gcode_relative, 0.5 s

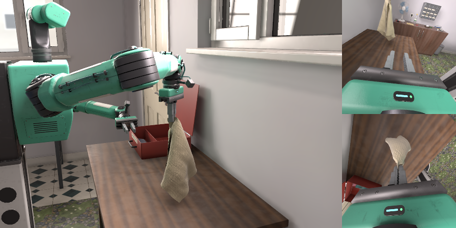R 510 -248 327, 0 -1 -100, -77 -64 0, 3. L 416 109 192, 1 -98 -18, -100 -1 0, 26. Base. Camera 130 -1332 618, 32 92 -23, 94 -33 -2

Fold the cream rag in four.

T1 G91 G1 X-31.6 Y61.6 Z52.6 A0.2 B-0.2 C20.5 S0.0
T2 G91 G1 X0.0 Y0.4 Z0.0
